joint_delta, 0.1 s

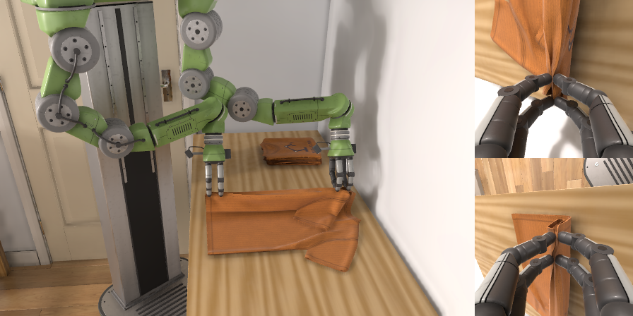R joints -75 -24 62 64 96 144 47, 266 91 881, 37 -28 -89, -71 53 -46, 1, tips 18 -4 146, 18 13 146, -18 8 146, -18 -8 147. L joints 40 -8 61 45 62 -110 -39, 508 417 883, 37 -27 -89, -72 53 -46, 0, tips 18 6 147, 18 -10 147, -18 -6 147, -18 8 147. Torso joints 755. Base. Camera 1112 -545 1554, -67 58 -46, 65 76 0

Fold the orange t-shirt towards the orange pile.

R503499497506507497502499t500528482i500460473m500460472r500539472 L501500498500499501498500t500470481i500541470m500541469r500460471 B500500500
